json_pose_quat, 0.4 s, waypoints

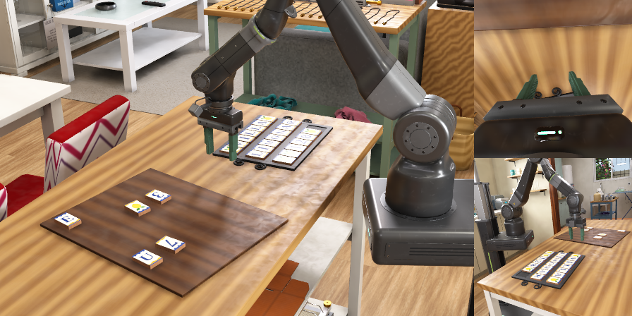R 523 -232 68, 0 -1 -100, 85 -53 0, 64. Camera 353 1395 834, 7 -90 -43, -100 -7 -2
{"arm": {"position": [0.523, -0.232, 0.068], "rotation": [0.002, 0.875, 0.484, -0.001], "gripper": 0.064}}

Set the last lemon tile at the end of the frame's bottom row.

{"arm": {"position": [0.624, -0.123, 0.067], "rotation": [0.001, 0.890, 0.456, -0.002]}}
